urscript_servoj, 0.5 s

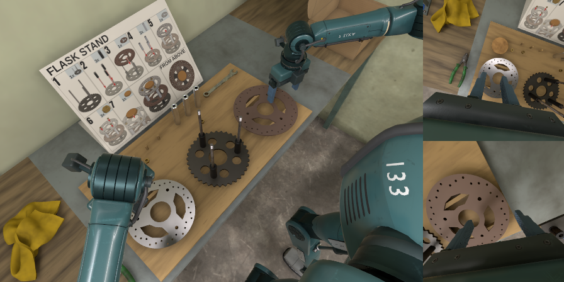R joints 62 61 -78 106 -107 81 61, 425 -297 69, 1 0 -100, -29 -96 0, 91. L joints 56 59 -50 121 -118 96 56, 458 269 204, 35 3 -93, 9 -100 0, 32. Torso joints 426. Base. Camera 186 280 724, 38 -37 -85, -74 -67 -3
servoj([1.0893, 1.0670, -1.3661, 1.8508, -1.8609, 1.4220, 1.0721]) # right
rq_move(44) # right
servoj([0.9754, 1.0214, -0.8690, 2.1112, -2.0597, 1.6796, 0.9772]) # left
rq_move(182) # left
set_torso([0.426])
set_base([0.000, 0.000, 0.0000])

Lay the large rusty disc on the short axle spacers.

servoj([1.0288, 1.0405, -1.3893, 1.7971, -1.9057, 1.3436, 1.0509]) # right
set_base([0.000, 0.000, -0.0001])
